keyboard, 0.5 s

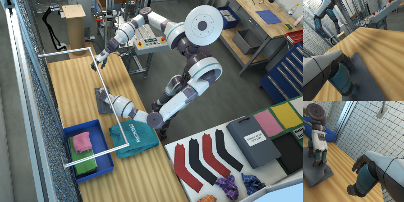R -187 1508 1289, -19 96 -18, -72 -26 -64, 52, tips 22 22 153, 30 94 155, 6 95 154. L -108 1638 1064, 0 100 3, 30 3 -95, 52, tips 21 -22 153, 30 -94 154, 6 -94 154. Base. Camera 1669, 16 82 55, 98 -19 0

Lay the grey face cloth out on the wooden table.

R> x1 L> d1 f10 w1 x1
